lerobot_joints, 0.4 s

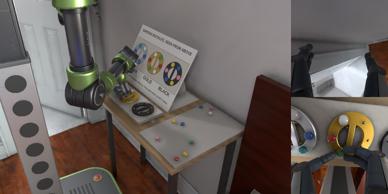R joints -44 -8 99 37 -74 112, 299 77 26, 0 0 -100, 29 -96 0, 16, tips 0 -17 129, 12 16 131, -12 16 131. L joints 57 28 89 9 -107 12, 452 762 259, 41 63 -66, -16 -66 -73, 126, tips 0 75 145, 12 -74 147, -12 -74 147. Torso joints 694. Base. Camera -102 -991 749, 38 75 -54, 89 -45 -1
{"right_j1.pos": -43.9, "right_j2.pos": -7.8, "right_j3.pos": 99.2, "right_j4.pos": 36.6, "right_j5.pos": -74.2, "right_j6.pos": 111.9, "right_grip.pos": 12, "right_thumb_x.pos": 0.0, "right_thumb_y.pos": -16.9, "right_thumb_z.pos": 129.4, "right_index_x.pos": 11.5, "right_index_y.pos": 15.9, "right_index_z.pos": 130.6, "right_middle_x.pos": -11.5, "right_middle_y.pos": 15.7, "right_middle_z.pos": 130.7, "left_j1.pos": 57.1, "left_j2.pos": 27.7, "left_j3.pos": 88.7, "left_j4.pos": 9.1, "left_j5.pos": -106.8, "left_j6.pos": 12.3, "left_grip.pos": 100, "left_thumb_x.pos": 0.0, "left_thumb_y.pos": 75.2, "left_thumb_z.pos": 145.4, "left_index_x.pos": 11.5, "left_index_y.pos": -74.1, "left_index_z.pos": 146.5, "left_middle_x.pos": -11.5, "left_middle_y.pos": -74.1, "left_middle_z.pos": 146.5, "t1.pos": 693.8, "forward.pos": 0.0, "left.pos": 0.0, "turn_left.pos": 0.0}

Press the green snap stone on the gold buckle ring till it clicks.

{"right_j1.pos": -41.5, "right_j2.pos": -8.9, "right_j3.pos": 103.1, "right_j4.pos": 36.8, "right_j5.pos": -77.8, "right_j6.pos": 111.6, "right_grip.pos": 13, "right_thumb_x.pos": 0.0, "right_thumb_y.pos": -16.3, "right_thumb_z.pos": 129.4, "right_index_x.pos": 11.5, "right_index_y.pos": 16.1, "right_index_z.pos": 130.5, "right_middle_x.pos": -11.5, "right_middle_y.pos": 15.3, "right_middle_z.pos": 130.6, "left_j1.pos": 57.1, "left_j2.pos": 27.7, "left_j3.pos": 88.7, "left_j4.pos": 9.1, "left_j5.pos": -106.8, "left_j6.pos": 12.3, "left_grip.pos": 100, "left_thumb_x.pos": 0.0, "left_thumb_y.pos": 75.2, "left_thumb_z.pos": 145.4, "left_index_x.pos": 11.5, "left_index_y.pos": -74.1, "left_index_z.pos": 146.5, "left_middle_x.pos": -11.5, "left_middle_y.pos": -74.1, "left_middle_z.pos": 146.5, "t1.pos": 693.8, "forward.pos": 0.1, "left.pos": 0.0, "turn_left.pos": 0.0}
